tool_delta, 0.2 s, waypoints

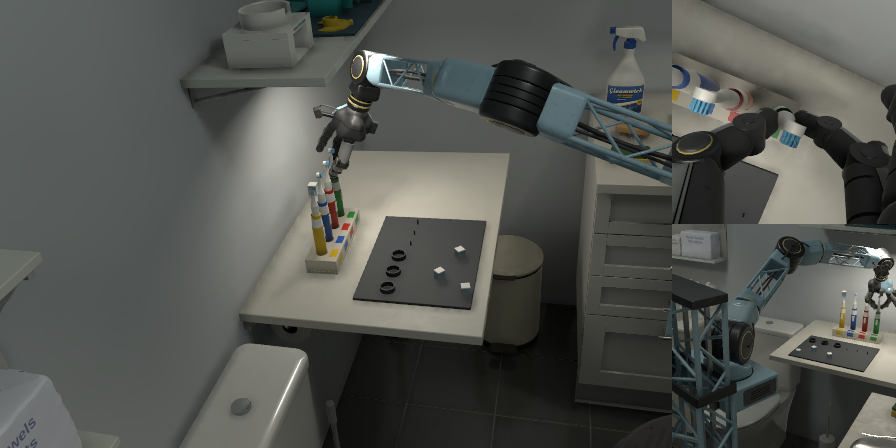R -98 784 1549, -44 90 4, -7 -8 99, 9, tips 0 -16 175, 30 95 176, 0 17 177, -30 97 176. Base. Camera 1800, -6 52 85, 99 12 0

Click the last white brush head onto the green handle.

R495499511500500500491t500524487i500500500m500460478r500500500 B500500500
